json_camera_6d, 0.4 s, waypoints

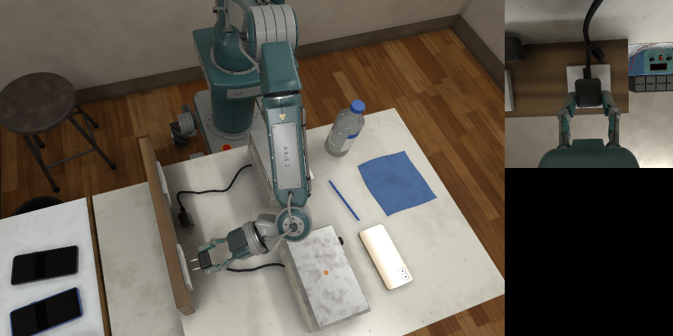R -94 190 727, -87 44 20, 33 84 -42, 35. Base. Camera 838, 7 -47 -88
{"arm": {"position": [-0.094, 0.190, 0.727], "rotation": [0.359, 0.305, 0.882, 0.326, 0.845, -0.424], "gripper": 0.035}, "base": [0.000, 0.000, 0.000]}

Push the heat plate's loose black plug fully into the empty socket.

{"arm": {"position": [-0.099, 0.192, 0.727], "rotation": [0.354, 0.305, 0.884, 0.326, 0.846, -0.422], "gripper": 0.000}, "base": [0.000, 0.000, 0.000]}
